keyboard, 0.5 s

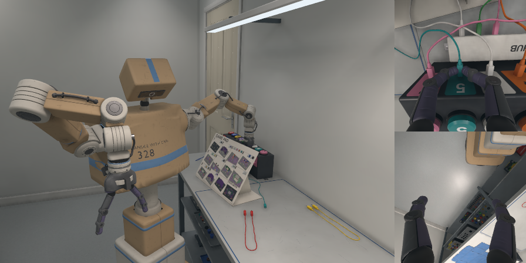R -211 429 676, 0 100 0, 69 0 73, 126, tips 0 -74 146, 0 74 147. L 318 593 1596, -1 100 0, -29 0 96, 4, tips 0 10 144, 0 -10 145. Base. Camera 699, 0 25 97, 100 0 0

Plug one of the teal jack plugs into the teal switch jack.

R> a1 s1 L> d10 r1 w3 x4
